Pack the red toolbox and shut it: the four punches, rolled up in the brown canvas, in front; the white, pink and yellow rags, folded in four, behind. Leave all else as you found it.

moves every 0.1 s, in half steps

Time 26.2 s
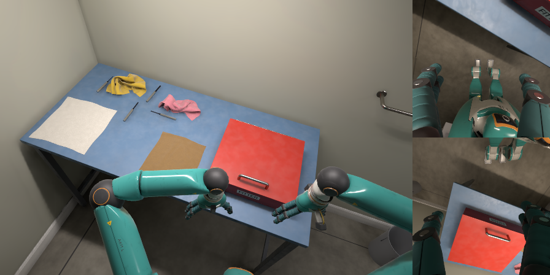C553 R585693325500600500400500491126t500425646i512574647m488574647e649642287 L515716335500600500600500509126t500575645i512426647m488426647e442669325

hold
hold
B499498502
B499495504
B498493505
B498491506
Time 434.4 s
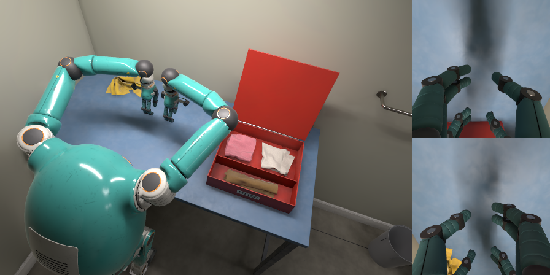C553 R473727457500600504466504406034t500474645i512525647m488525647e524667400 L447727466503600503534497594034t500526646i512475647m488475647e371674464

B500522500
B501520500
B501518500
B500515500
B500512500
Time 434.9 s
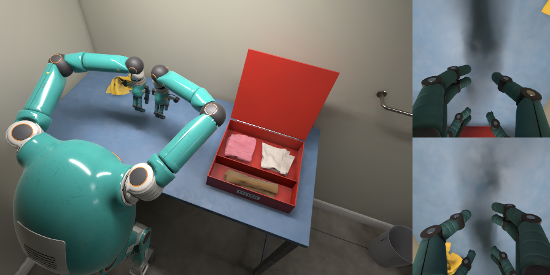C553 R463727461500600504466504406034t500474645i512525647m488525647e514667404 L437727470503600502534497594034t500526646i512475647m488475647e361674468

R501500498 B500510500
B500507500
B500504500
hold
hold
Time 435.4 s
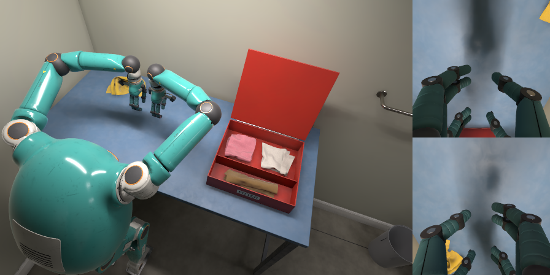C553 R460727462500600504466504406034t500474645i512525647m488525647e511667405 L434727471503600503534497594034t500526646i512475647m488475647e358674469

L494500508500510500500t500499500i500501500
L484502517500520500500
L476502524499526502500
L473502529501532503500
L472502531501536503500
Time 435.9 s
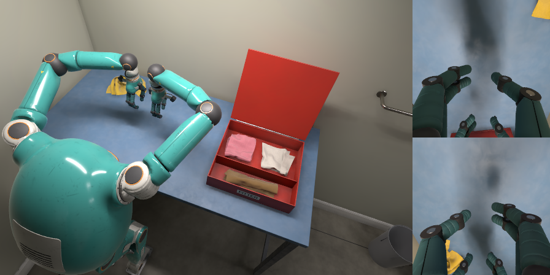C553 R460727462500600504466504406034t500474645i512525647m488525647e511667405 L430728476502600502551497586033t500525646i512476647m488475647e354675469

L472502531499536502500
L472504531500536500500
L472504531502536501500
L472504531501536503500
L472502531499536502500
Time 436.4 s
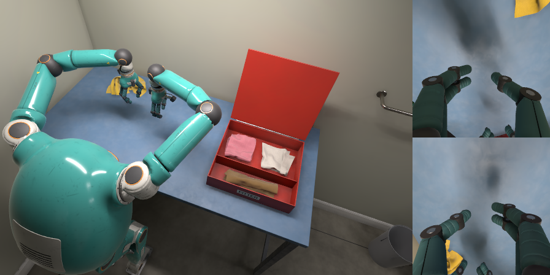C553 R460727462500600504466504406034t500474645i512525647m488525647e511667405 L422729484501600501577498564033t500525646i512476647m488475647e348677470

L472502531499536502500
L471502530501536503500
L471502530502536501500
L472502531500536500500
L472502531499534502500
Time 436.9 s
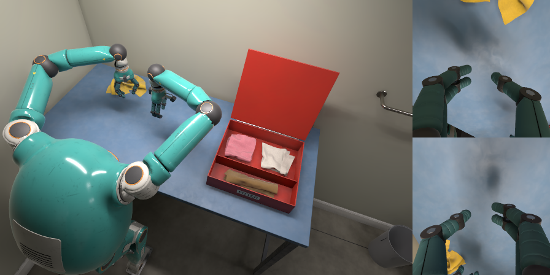C553 R460727462500600504466504406034t500474645i512525647m488525647e511667405 L414729492500600501594499534033t500525646i512476647m488475647e343679470

L472504531501536503500
L472504531501536503500
L473504529501536503500
L472502531502536501500
L472502531500536500500
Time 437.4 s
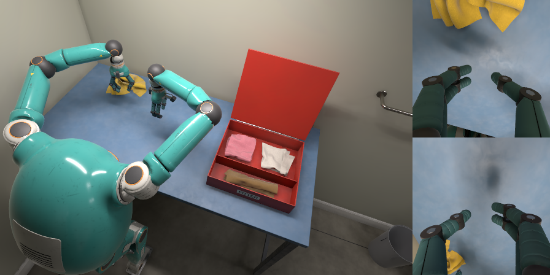C553 R460727462500600504466504406034t500474645i512525647m488525647e511667405 L406730501499600501600501501033t500525646i512476647m488475647e339680470

L472502531499536502500
L471504530501536503500
L471502530501536503500
L472502531501534503500
L476502528500532500500
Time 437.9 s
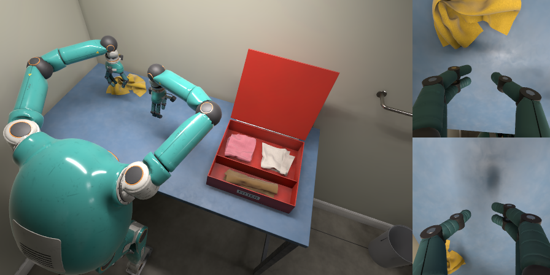C553 R460727462500600504466504406034t500474645i512525647m488525647e511667405 L399731509497600501595503468033t500525646i512476647m488475647e336681470

L478502524500530500500
L481502519502524501500
L485502515501518503500
hold
L499500502500502500500
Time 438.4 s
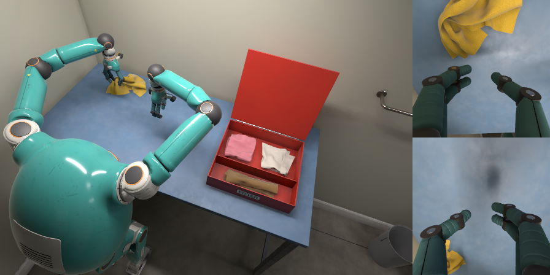C553 R460727462500600504466504406034t500474645i512525647m488525647e511667405 L394731513497600502587504450033t500525646i512476647m488475647e335682470

hold
hold
L509506505500508500500
L518512509500518500500
L527520512500524500500
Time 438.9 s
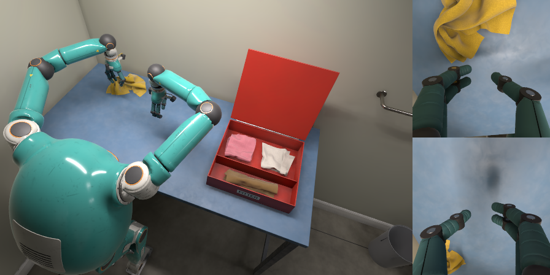C553 R460727462500600504466504406034t500474645i512525647m488525647e511667405 L397733515497600502582503443033t500525646i512476647m488475647e337683471

L531522514500530500500
L533524515500532500500
L533524515500532500500
L534524518501532498500
L534522518503532499500
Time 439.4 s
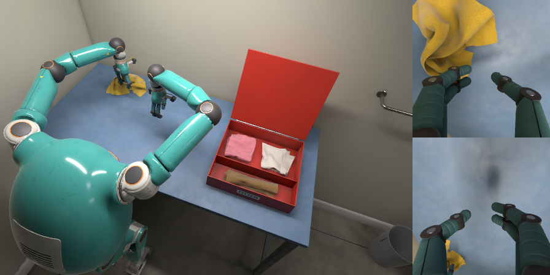C553 R460727462500600504466504406034t500474645i512525647m488525647e511667405 L406739519498600502561503421033t500525646i512476647m488475647e347686472

L533522515502532501500
L535522514500532500500
L534524516501532498500
L532524517501532498500
L530522516500530500500
